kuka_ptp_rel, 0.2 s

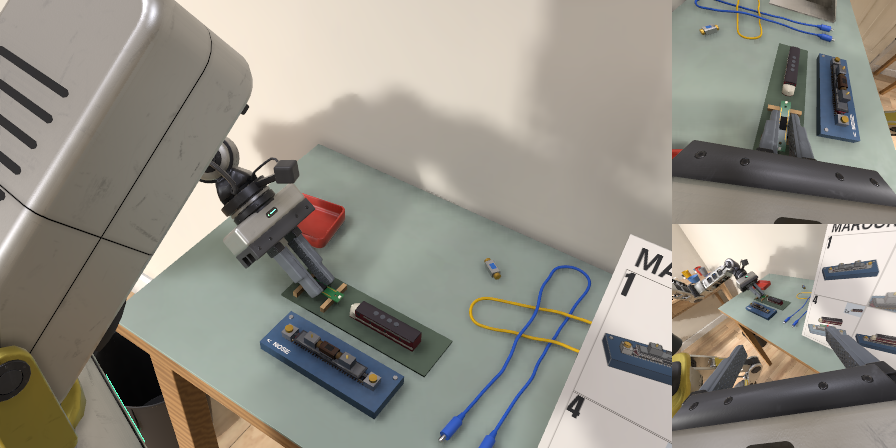R joints -10 48 50 127 -60 91 -34, 308 -289 199, 40 82 -41, 90 -44 0, 110. L joints 10 52 -8 112 -85 71 -50, 415 205 22, 24 -75 -61, -95 -31 0, 14. Torso joints 305. Base. Camera 71 -372 759, 40 61 -69, 82 -57 -3

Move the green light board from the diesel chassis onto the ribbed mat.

L: PTP_REL {A1 -0.04, A2 -0.06, A3 -0.11, A4 -0.02, A5 -0.09, A6 -0.10, A7 -0.04}
L: GRIP(8.8)
